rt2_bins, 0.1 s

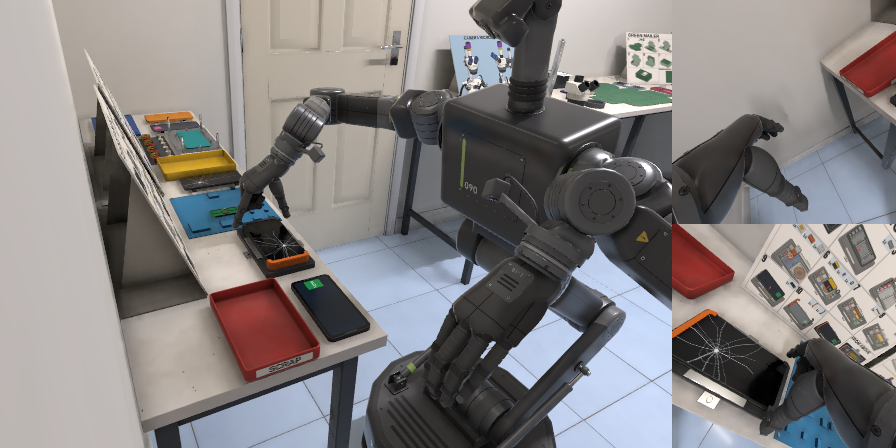R 462 -293 838, 0 0 -100, 100 -5 0, 72, tips 15 -12 123, 15 106 124, 6 43 75, -10 40 66, -22 39 60. L 453 301 939, 0 0 -100, -100 0 0, 96, tips 15 12 123, 21 -106 124, 4 -106 125, -13 -107 122, -28 -104 102. Base. Camera 815 553 1341, -47 -73 -49, -85 52 6

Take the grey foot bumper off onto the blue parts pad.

0 128 128 125 128 128 128 66 128 128 128 128 128 128 128 128 128 128 128 128 128 128 128 128 128 128 128 128 128 0 128 128 128 128 128 128 128 128 128 128 128 128 128 128 128 128 128 128
